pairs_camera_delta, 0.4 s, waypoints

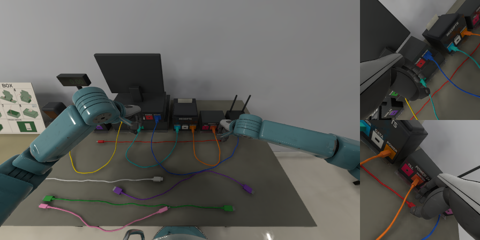R 211 84 599, 4 70 71, -1 -71 70, 21, tips 15 29 125, 21 65 126, 4 65 126. L -174 31 491, -4 69 72, -14 71 -69, 26, tips 15 -26 124, 21 -67 126, 4 -68 125. Base. Head 0 46. Camera 518, 0 -70 -72

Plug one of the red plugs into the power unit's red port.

R: position x=+0 y=+13 z=+13 rotation rx=+0.1 ry=-0.2 rz=-0.1 grip=+1 thumb thumb_x=+0 thumb_y=+0 thumb_z=+0 index index_x=+0 index_y=+0 index_z=+0 middle middle_x=+0 middle_y=+0 middle_z=+0 | L: position x=+0 y=+0 z=+0 grip=-1 thumb thumb_x=+1 thumb_y=+0 thumb_z=+0 index index_x=+0 index_y=+0 index_z=+0 middle middle_x=+0 middle_y=+0 middle_z=+0 | base forward=+0 left=+0 turn_left=+0.0 | head pan=+0.1 tilt=+0.0
